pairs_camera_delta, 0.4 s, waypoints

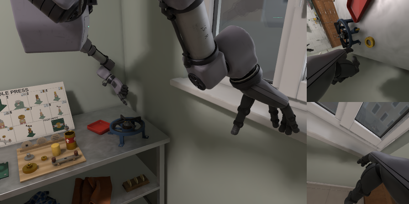R 253 63 564, 1 93 37, 98 -8 17, 96, tips 15 -12 123, 26 105 124, 5 106 125, -16 106 122, -40 102 103. L -160 -53 1544, 82 32 47, -16 -66 73, 0, tips 32 -83 88, 30 -143 97, 5 -40 64, -11 -37 58, -27 -36 55. Base. Camera 674, -1 -93 -37

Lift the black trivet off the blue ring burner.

R: position x=+0 y=-8 z=-4 | L: position x=+0 y=-8 z=-4 rotation rx=+0.0 ry=+0.0 rz=+0.0 thumb thumb_x=+0 thumb_y=+0 thumb_z=+0 index index_x=+0 index_y=+0 index_z=+0 middle middle_x=+0 middle_y=+1 middle_z=-1 ring ring_x=+0 ring_y=+0 ring_z=+0 little little_x=+0 little_y=+0 little_z=+0 | base forward=+0 left=+0 turn_left=+0.0
